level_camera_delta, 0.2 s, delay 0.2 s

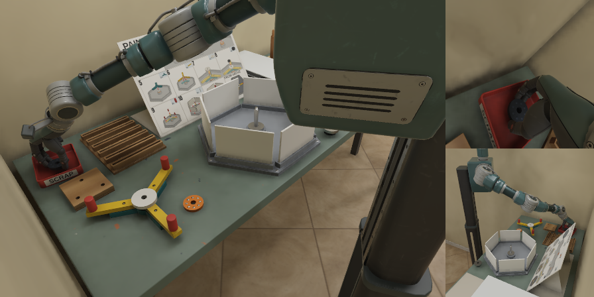R -484 518 651, 0 100 -2, -94 0 33, 42, tips 14 16 124, 24 71 125, 6 75 126, -10 43 56, -22 42 51. Base. Camera 529, -3 60 80, 100 5 0

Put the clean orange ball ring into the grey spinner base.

R500420500500498500513t500495500i500509501m500506500r500498504l500499503 B500500500
